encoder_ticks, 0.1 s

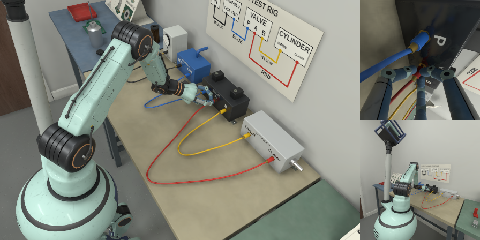R joints -34 47 102 69 -57 -9, 595 200 51, 84 -34 -43, 26 -44 86, 12, tips 0 -17 145, 7 4 142, -13 11 145. Torso joints 280. Base. Camera 45 -589 924, 31 61 -73, 90 -43 2
1659,2585,3213,2830,1399,1946,12,0,-17,145,7,4,142,-13,11,145,280,0,0,2048

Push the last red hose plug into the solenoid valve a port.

1678,2575,3268,2708,1398,2063,15,0,-18,145,9,5,142,-14,10,145,280,0,0,2048
